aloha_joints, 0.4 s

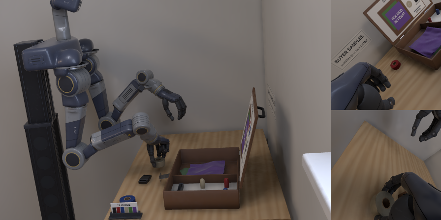R joints 23 -3 -10 113 39 -96 -67, 360 -144 45, 3 6 -100, 46 89 7, 49, tips 15 13 124, 23 76 125, 6 78 125, -10 43 56, -22 42 51. L joints -3 16 -12 117 14 -87 -9, 462 59 163, 15 -9 -99, -85 50 -17, 20, tips 15 -29 124, 21 -65 125, 4 -64 125, -12 -65 121, -27 -67 109. Torso joints 603. Base. Camera 374 -1828 696, 2 97 -25, 99 -5 -10
[-0.060, 0.279, -0.201, 2.044, 0.239, -1.512, -0.163, 0.21, 0.015, -0.029, 0.124, 0.021, -0.065, 0.125, 0.004, -0.064, 0.125, -0.012, -0.065, 0.121, -0.027, -0.067, 0.109, 0.406, -0.058, -0.171, 1.968, 0.685, -1.674, -1.171, 0.51, 0.015, 0.013, 0.124, 0.023, 0.076, 0.125, 0.006, 0.078, 0.125, -0.010, 0.043, 0.056, -0.022, 0.042, 0.051, 0.603, 0.000, 0.000, 0.000]

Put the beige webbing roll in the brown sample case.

[-0.061, 0.280, -0.201, 2.043, 0.239, -1.512, -0.162, 0.21, 0.015, -0.028, 0.125, 0.021, -0.065, 0.125, 0.004, -0.064, 0.125, -0.012, -0.065, 0.121, -0.027, -0.067, 0.109, 0.478, 0.017, -0.092, 2.103, 0.690, -1.781, -0.975, 0.36, 0.016, 0.032, 0.122, 0.023, 0.068, 0.124, 0.006, 0.068, 0.123, -0.010, 0.043, 0.056, -0.021, 0.041, 0.051, 0.603, 0.000, 0.000, 0.000]
